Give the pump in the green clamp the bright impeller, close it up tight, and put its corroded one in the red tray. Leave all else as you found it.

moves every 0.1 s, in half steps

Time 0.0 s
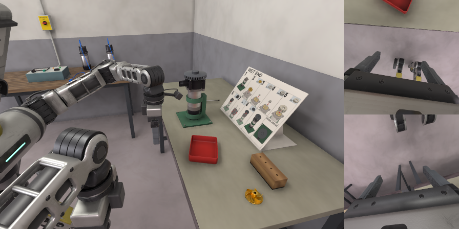C530 R464604307500600500495500600110e439561240 L483604393500600500505500400110e433559444

hold
R500496500 L500496500
R500486500e500486500 L500486500e500486500
R500472500e500470500 L500470500e500470500
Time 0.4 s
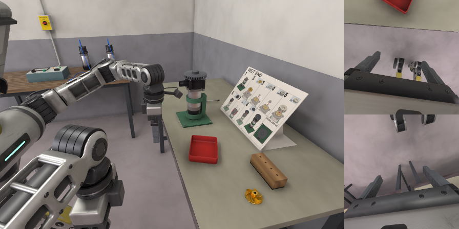C530 R464602307500600500495500600110e439560240 L483601393500600500505500400110e433557444

R500458500e500460500 L500458500e500460500
R500450500e501456502 L500450500e499456498
R500450500e501456502 L500450500e501456497
R500456500e500458500 L500456500e500458500
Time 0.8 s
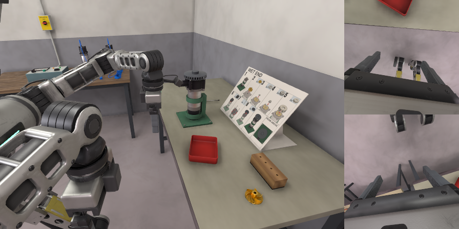C530 R464591307500600500495500600110e439550240 L483590393500600500505500400110e433548443

R500462500e500458500 L500462500e500460500
R500462500e500460500 L500464500e500460500
R500462500e500460500 L500462500e500460500
R500460500e500460500 L500460500e500460500
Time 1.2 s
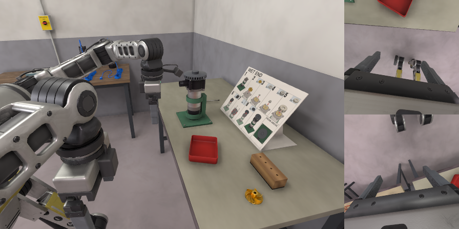C530 R464582307500600500495500600110e439541240 L483582393500600500505500400110e433539443

R500460500e500460500 L500460500e500460500
R500460500e500460500 L500460500e500460500
R500460500e500460500 L500460500e500460500
R500466500e500462500 L500466500e501462502
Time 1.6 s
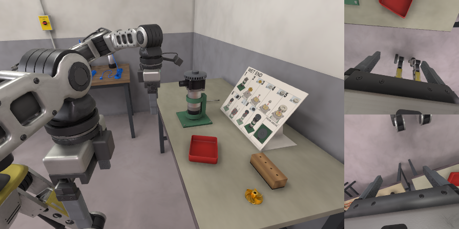C530 R464573307500600500495500600110e439532240 L483573393500600500505500400110e433530443

R500478500e501470497 L500478500e501470502
hold
hold
hold
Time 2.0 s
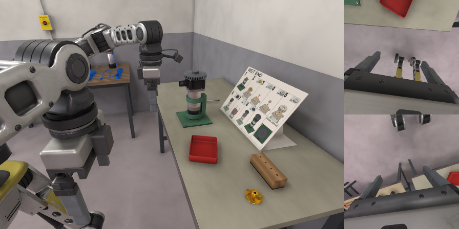C530 R464572307500600500495500600110e439529240 L483572393500600500505500400110e433526444

hold
hold
R500476481500504500460 L479490509500504500460
R499452458500508500460 L455482519500508500460
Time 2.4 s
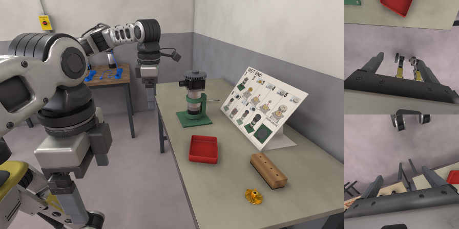C530 R464568304500600500497500600090e438528239 L480570394500600500503500400078e432526445

R498428437500512500460 L430472528500512500467
R498414423500514500486e452474467 L416466535500514500500
R499408417498514501500e440452470 L411462539500514500500
R497410421498514501500e438444478 L412464538500514500500
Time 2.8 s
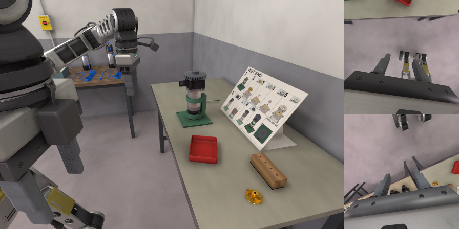C530 R464550287500600500507500600060e428522232 L462563402501600500493500400060e420526455

R498426437498510501500e449452488 L430472531498512501500
R500448455498508501500e463466495 L449480521499508503500
R501474476e480482499 L474490512501504502500
R502492492e493492500
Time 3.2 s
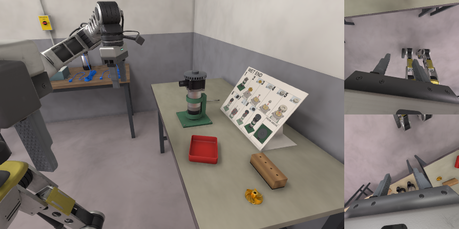C530 R463540279499600500512500599060e419515230 L453559406501600500488500401060e412527461

hold
hold
hold
B500500503
B500500508
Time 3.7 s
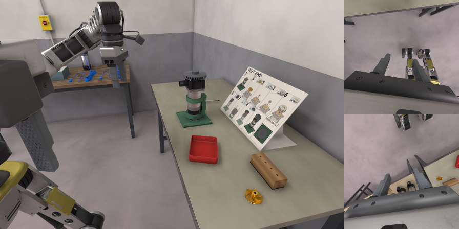C530 R464540279500600500512500599060e420514230 L453559406500600500488500401060e411527461

B501500514
B501500520
L500500500 B501500526
B501500532
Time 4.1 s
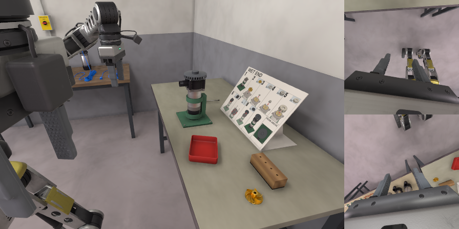C530 R467540285499600500506500600060e426514233 L449559411500600500494500400060e405527463

B502500538
R501500502 B502500543
L498500501 B502500547
B502500552
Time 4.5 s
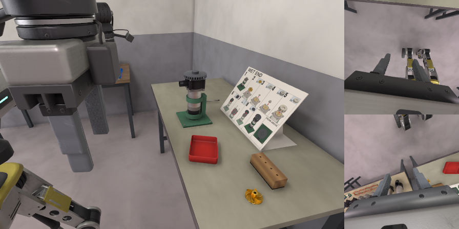C530 R475540298499600500493500600060e441514242 L440559421500600500507500400060e389527467

B502500557
B503500561
B503500565
B503500569
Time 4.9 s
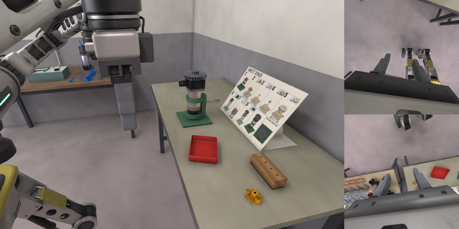C530 R481540316500600500477500597060e459514257 L428559431500600500523500403060e367527469

B503501572
B503501575
R499500503 B503500577
B503500579
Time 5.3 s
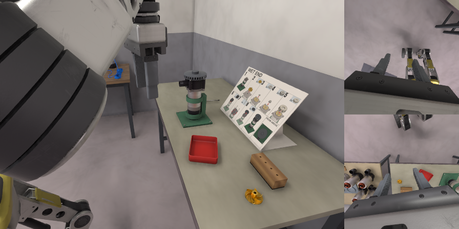C530 R485540346500600499453500588060e477514280 L404559443500600500547500412060e339527465

B503500581
L498500501 B504500583
B504500584
B504501585
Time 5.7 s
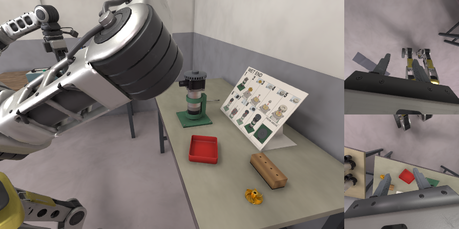C530 R482540375500600499433500574060e491514310 L379559449500600500567500426060e310527454

B503501585
B503500584
B503500583
B504500582
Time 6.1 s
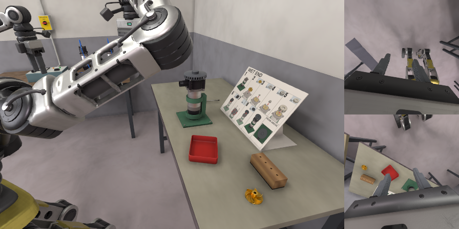C530 R471540403500600499416500554060e496514342 L352559448500600500584500446060e285527435

B504500581
B503500579
B503500577
B503500574
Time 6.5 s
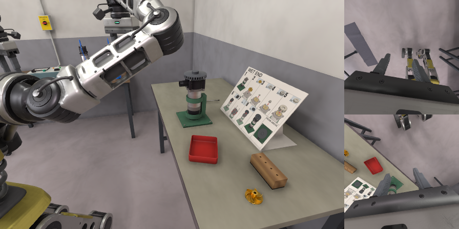C530 R455540426500600499405500532060e494514373 L328559441500600500595500468060e266527412

B503500571
B503501567
B503501563
B503500559
